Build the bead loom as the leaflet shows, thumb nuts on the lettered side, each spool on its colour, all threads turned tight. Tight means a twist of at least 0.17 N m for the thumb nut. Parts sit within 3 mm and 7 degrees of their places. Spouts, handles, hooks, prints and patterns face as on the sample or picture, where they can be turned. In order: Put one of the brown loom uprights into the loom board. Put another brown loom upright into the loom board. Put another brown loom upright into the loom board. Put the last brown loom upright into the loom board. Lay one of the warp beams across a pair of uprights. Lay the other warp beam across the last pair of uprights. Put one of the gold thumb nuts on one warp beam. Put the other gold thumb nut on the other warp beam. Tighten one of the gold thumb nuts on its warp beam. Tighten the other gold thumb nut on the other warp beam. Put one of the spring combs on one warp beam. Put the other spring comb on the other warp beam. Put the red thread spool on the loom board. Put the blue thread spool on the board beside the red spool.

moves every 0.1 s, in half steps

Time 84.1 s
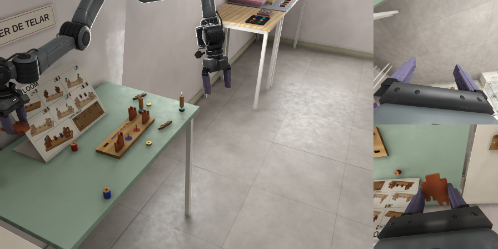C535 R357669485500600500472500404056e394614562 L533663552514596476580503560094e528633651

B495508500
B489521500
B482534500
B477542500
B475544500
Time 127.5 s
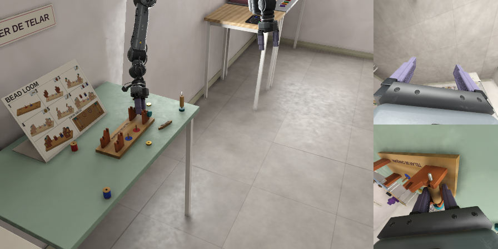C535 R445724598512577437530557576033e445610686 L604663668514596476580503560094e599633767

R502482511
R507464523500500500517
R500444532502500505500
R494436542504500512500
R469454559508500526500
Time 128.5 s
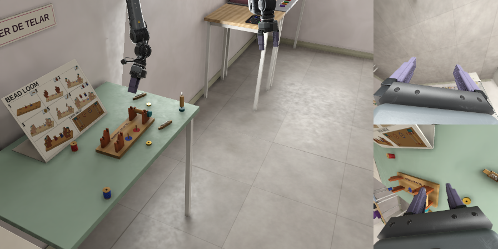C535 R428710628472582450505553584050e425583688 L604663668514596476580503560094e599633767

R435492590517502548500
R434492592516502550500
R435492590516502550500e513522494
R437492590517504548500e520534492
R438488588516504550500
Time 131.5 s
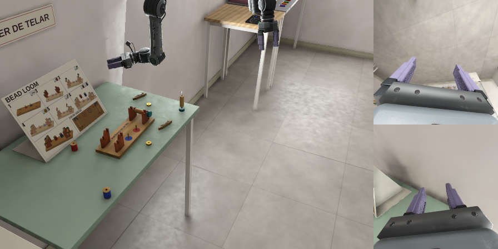C535 R387701689405518474474500596050e457620687 L604663668514596476580503560094e599633767

B511505500
B518510500
B524514500
B531517500
B537520500
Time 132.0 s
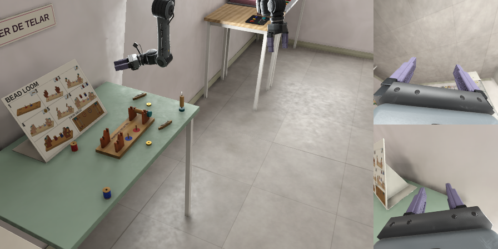C535 R400701683405518474473500596050e468620682 L617663662514596476580503560094e610633762

B542523500
B547526500
B551529500
B554530500
B557532500
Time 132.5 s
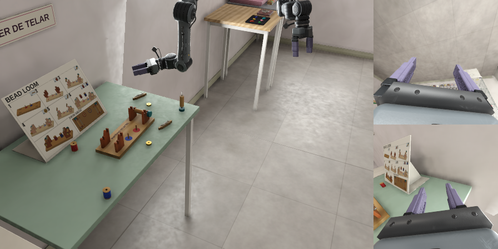C535 R428702669405518474473500596050e495620669 L646663648514596476580503560094e638633749

B560533500
B561534500
B561534500
B560533500
B559533500
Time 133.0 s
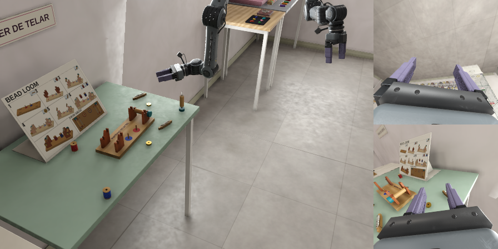C535 R463702652405518474473500596050e530620652 L681663632514596476580503560094e672633732

B557532501
B555530501
B551528500
B547526500
B542524500
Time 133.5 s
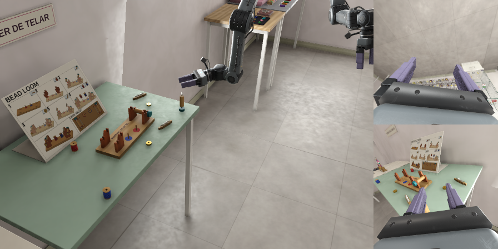C535 R494702638405518474473500596050e561620638 L711663618514596476580503560094e703633718

B537521500
B531517500
B525514500
B519510500
B512506500
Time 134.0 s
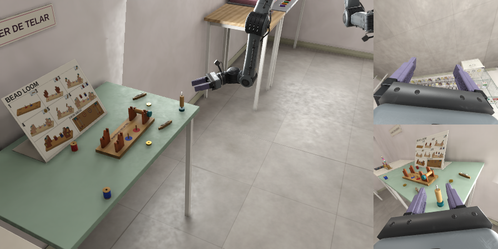C535 R509702631405518474473500596050e578620630 L727663611514596476580503560094e720633710

hold
hold
hold
hold
hold
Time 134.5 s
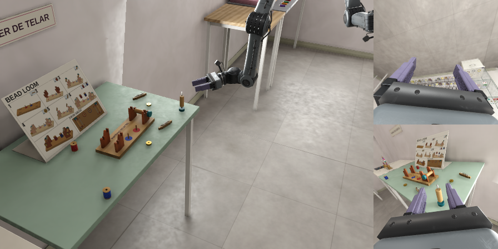C535 R509702631405518474473500596050e579620629 L727663611514596476580503560094e721633710

hold
R500518500
R500538500
R501558503
R499568502e523554555
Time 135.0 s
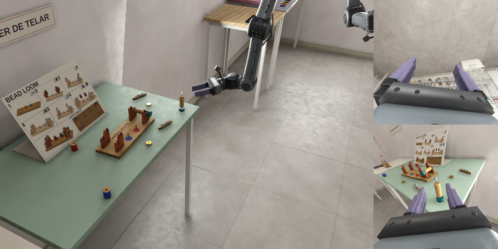C535 R509711631405517474473500596050e582626634 L727663610514596476580503560094e721633710

R499562502e514548558
R497544501e509534548
R498524499
hold
hold
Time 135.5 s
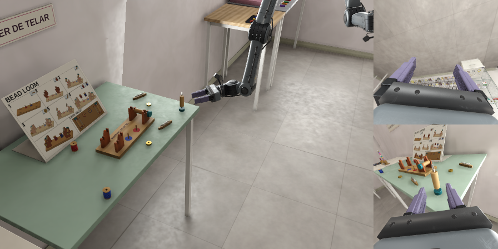C535 R508719631405517474473500596050e585634645 L727663611514596476580503560094e721633710

hold
hold
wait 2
R480502495
R459506490500502500500
R439508485
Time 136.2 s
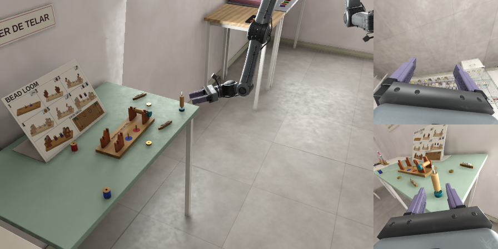C535 R505720630405517474474500596050e584635647 L727663610514596476580503560094e721633710

R434512481500502500500e489522551
R444512485e490522554
R459506490e496516543
R479502495e498508523
Re498502506
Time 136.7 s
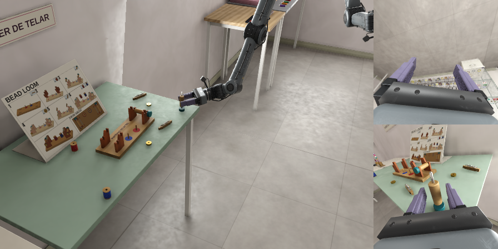C535 R491722627405517475475500597050e582640658 L727663611514596476580503560094e721633710

R500502500
R500500500500500500460
R500500500500500500460
R500500500500500500460
hold
R500500500
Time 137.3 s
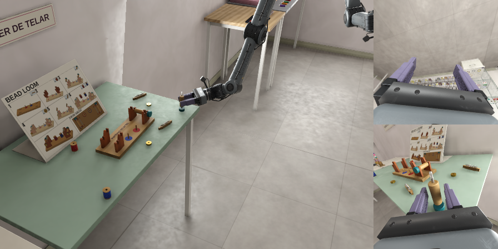C535 R491722627405517475475500597034e582640658 L727663610514596476580503560094e721633710

R500500500500500500466
hold
hold
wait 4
R503488497e482476455
R503468499e464450420
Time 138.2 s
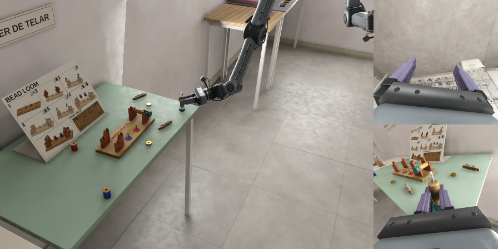C535 R492721627405518475475500597021e581638655 L727663611514596476580503560094e721633710

R512458502503502497500
R538468511505504491500
R565482514507506486500
R585498517511510481500
R602512518512512477500
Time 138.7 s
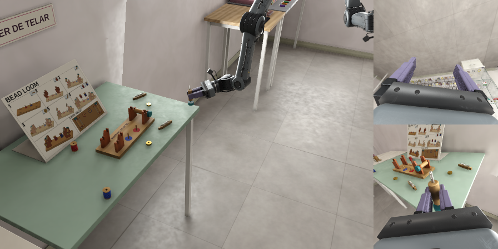C535 R504714630406529481479497598021e573620633 L727663610514596476580503560094e721633710

R610520519515512476500
R612522520515512476500
R612520513513510475500e519478469
R612516507511510474500e520476467
R612512494511512474500
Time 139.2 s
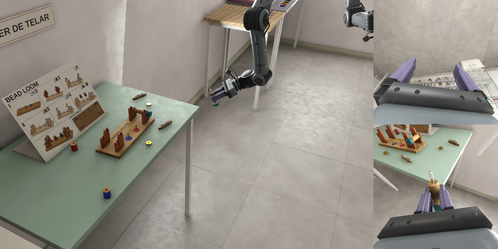C535 R535719634415552495487489598021e576613625 L727663611515596476580503560094e721633710

R609506485509512474500
R607500472507512473500
R600496461505512472500
R592492449503510473500
R584486440502508477500
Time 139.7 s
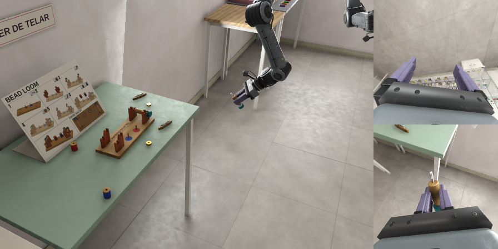C535 R564719625431572507494485599021e576605619 L727663610514596476580503560094e721633710

R577480431500510477500
R571476423498512474500e496460482
R557468416497512473500
R546462410497512473500
R526458412496512475500
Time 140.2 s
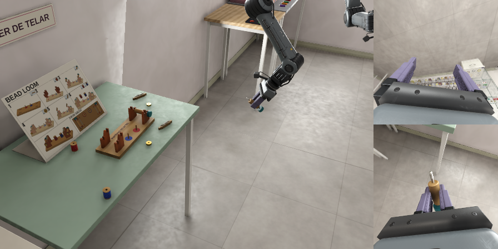C535 R582711604452587512501487599021e574594615 L727663610514596476580503560094e721633710

R510454410494512475500
R490452414492514474500
R469450417492516474500
R448454429492516474500
R430460444492516474500
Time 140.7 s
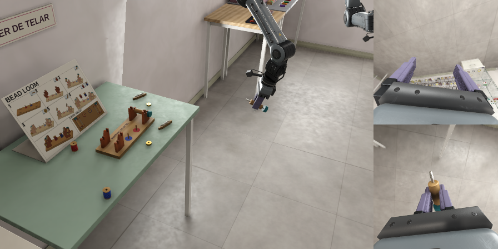C535 R577698581476596511512491599021e562582618 L727663610514596476580503560094e721633710

R415472464491516476500
R407484481489516477500
R402502502489514477500
R401516516488514479500
R404526526489516482500
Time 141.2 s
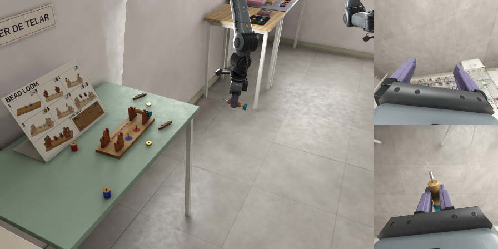C535 R551696577499600504525496597021e548574628 L727663610514596476580503560094e721633710

R409532532489514482500
R413536538489512482500
R419534539491512484500
R438528531493510489500
R459520522494506492500
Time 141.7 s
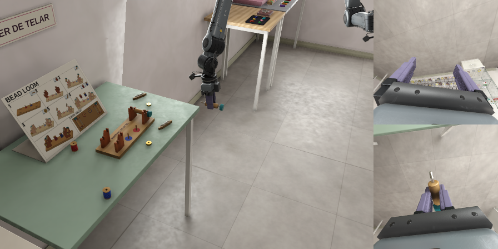C535 R529705586514599495536499593021e544575633 L727663611514596476580503560094e721633710

R479510512
hold
hold
hold
hold
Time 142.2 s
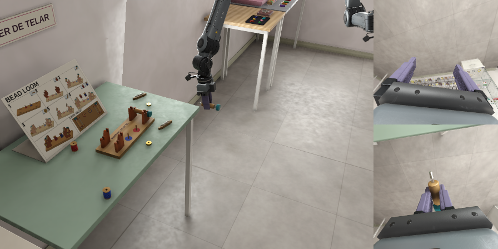C535 R526706588516598494537500593021e544576633 L727663611514596476580503560094e721633710

B499495500
B497488500
B496479500
B494470500
B493462500
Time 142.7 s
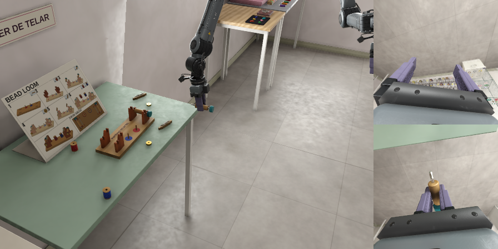C535 R517706583516598494537500593021e536576629 L717663606514596476580503560094e713633706

B492456500
B490450501
B489444501
B488439500
B488436500
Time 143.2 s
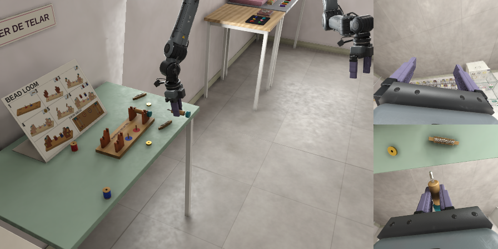C535 R488706570516598494537500593021e509576617 L689663593514596476580503560094e686633694

R498500499 B488435500
B487434501
B487433501
B487434500
B488436500
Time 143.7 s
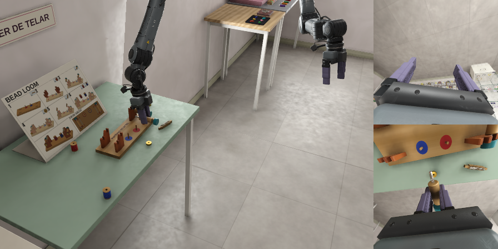C535 R455706554516598494537500593021e475576601 L655663577514596476580503561094e652633678

B489440500
B489444500
B490449501
B492456501
B493463500
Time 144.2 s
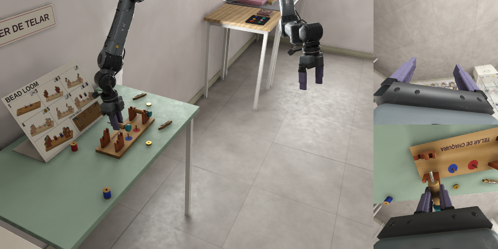C535 R430706542516598494536500593021e448576587 L631663566514596476579503561094e625633665

B494471500
B496479500
B498487500
hold
hold
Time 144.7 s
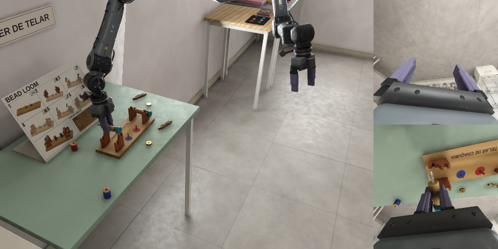C535 R421706537516598494536500593021e438576583 L621663561515596476579503561094e615633660

hold
hold
hold
hold
R497520501
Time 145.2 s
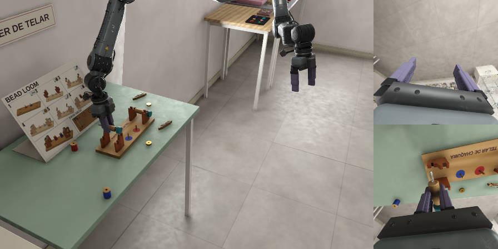C535 R421706538516598494536500593021e439576583 L622663561515596476579503561094e615633661

R495540502
R496548505
R493542502
R496526501
hold
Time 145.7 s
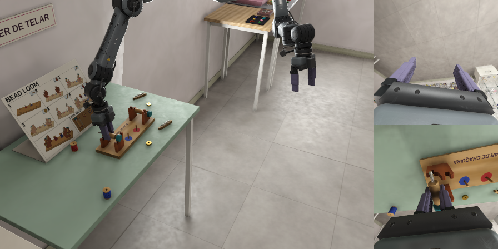C535 R420717538516598494536500593021e443587582 L622663562515596476579503561094e615633661

hold
hold
R500500500
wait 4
R499500502
hold
hold
hold
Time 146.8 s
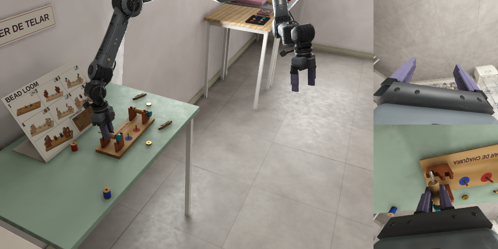C535 R420716538516598494536500593021e443587582 L622663561515596476579503561094e615633661

R500502500501502504500
R500504500504502508500
R501504498505500510500
R501504498503500510500
R502506501
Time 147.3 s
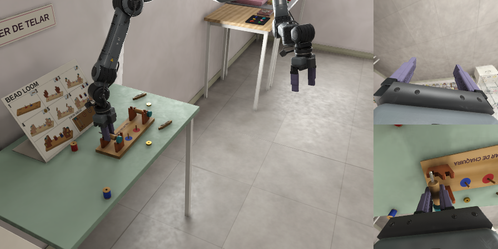C535 R420717538509599496537500593021e444587581 L622663561515596476579503561094e615633661

R499508502
R497506501
R495504502
R497504501
R500506500
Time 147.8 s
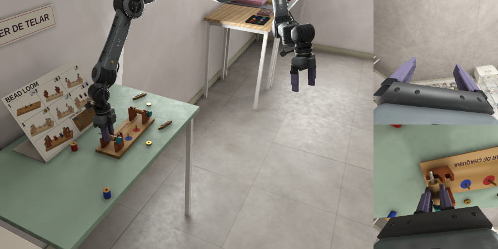C535 R420719539509599496537500593021e444588581 L622663561515596476579503561094e615633661

R503506499
R505504498
R503504497498500495500
R503508499495500490500
R499510502497500490500
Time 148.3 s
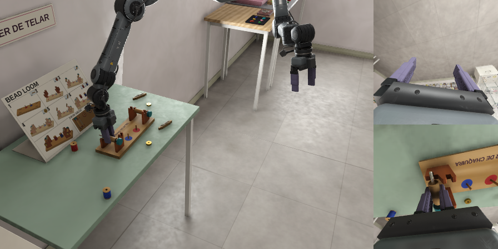C535 R420721538514599494537500593021e445591581 L621663561515596476579503561094e615633661

R499508502498500493500
R498506499
R498506499499500497500
R500506500
R500504500
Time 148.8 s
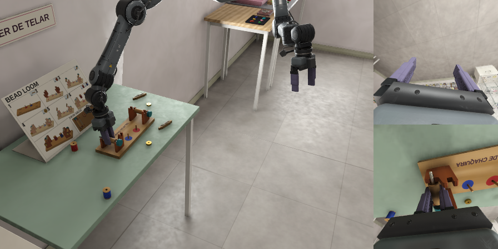C535 R420723538517598493537500593021e445595583 L622663561515596476579503561094e615633661

hold
R500502500
hold
hold
R499506502
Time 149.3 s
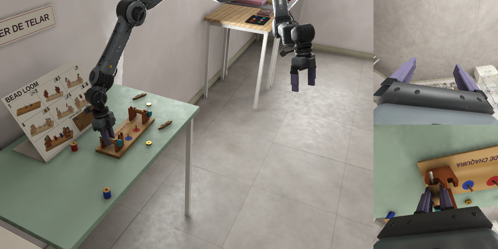C535 R420723538517598493537500593021e446596583 L622663561515596476579503561094e615633661

R499514502500500500512
R501512503
hold
hold
hold
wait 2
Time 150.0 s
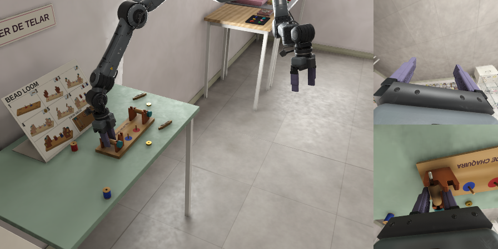C535 R420725539517598493537500593033e447599584 L622663561515596476579503561094e615633661

hold
R499500497
hold
R501500498
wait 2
R500482500
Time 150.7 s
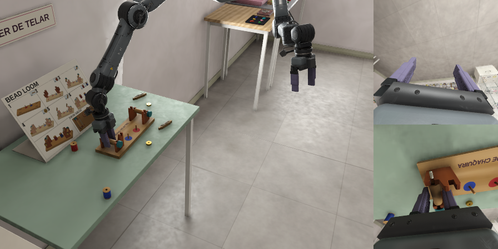C535 R420725538517598493537500593033e447599583 L622663561515596476579503561094e615633661

R500460500500500500511
R499436497499500502500
R505426498498496506500
R523440495490488516500
R543460492483478526500
